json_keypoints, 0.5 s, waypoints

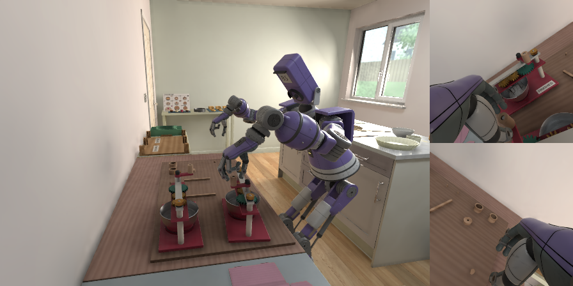R 531 -221 192, 0 1 -100, 100 0 0, 38, tips 15 20 124, 24 73 125, 6 73 126, -10 40 66. L 612 472 223, -1 -3 -100, -100 0 1, 33, tips 15 -23 125, 24 -71 126, 6 -71 125, -10 -40 66. Base. Camera 800 1172 542, -17 -95 -28, -99 17 0
{"right": {"points": [531.3, -222.1, 312.4, 502.6, -221.5, 192.4, 560.3, -221.4, 192.5], "thumb": [14.9, 20.5, 124.1], "index": [24.2, 73.4, 125.5], "middle": [6.2, 73.1, 125.5], "ring": [-9.9, 40.4, 65.6]}, "left": {"points": [613.4, 475.4, 342.8, 585.6, 472.1, 223.1, 638.9, 471.9, 222.6], "thumb": [14.6, -22.9, 124.5], "index": [23.8, -71.2, 125.9], "middle": [6.4, -71.2, 125.3], "ring": [-10.0, -40.1, 65.9]}, "base": [0.0, 0.0, 0.000]}

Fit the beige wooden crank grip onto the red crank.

{"right": {"points": [531.2, -222.3, 312.5, 502.5, -221.7, 192.5, 560.4, -221.6, 192.6], "thumb": [14.7, 20.9, 124.9], "middle": [6.3, 73.0, 125.6], "ring": [-9.9, 40.6, 65.0]}, "left": {"points": [559.6, 495.7, 401.2, 518.5, 492.4, 281.6, 598.5, 492.1, 280.9], "thumb": [14.6, -8.9, 124.5], "index": [23.8, -84.3, 125.9], "middle": [6.4, -84.2, 125.3], "ring": [-10.0, -40.3, 65.5]}, "base": [0.2, 0.2, 0.000]}
